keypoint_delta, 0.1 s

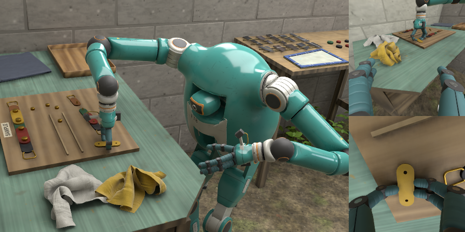R -170 835 1285, 1 100 0, -23 0 97, 26, tips 0 -23 129, 12 20 130, -12 20 130. L 174 746 1119, -92 33 19, 23 8 97, 126, tips 0 75 145, 12 -74 147, -12 -74 147. Base. Camera 850, 4 48 88, 100 -9 0

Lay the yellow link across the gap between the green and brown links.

R500500500496500516504500485t500503499i500496499m500497499 L500500500 B500500500
